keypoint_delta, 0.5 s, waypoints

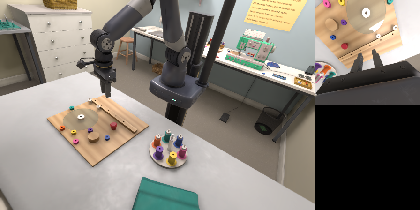R -176 410 618, 1 100 1, -65 0 76, 30. Base. Camera 546, 8 58 81, 99 -14 0

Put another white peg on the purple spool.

R451559530492501495503501503 B500500500
